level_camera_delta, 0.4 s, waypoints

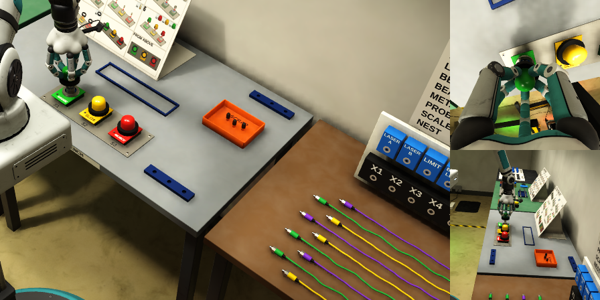R -291 1115 1317, 0 100 -1, -30 -1 -95, 31, tips 0 -23 146, 22 -7 146, 14 19 146, -14 20 146, -23 -8 146. Base. Camera 1214, 10 72 69, 99 -13 0

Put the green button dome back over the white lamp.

R501525503492500500485t500512494i483506491m490486491r510484491l516507491
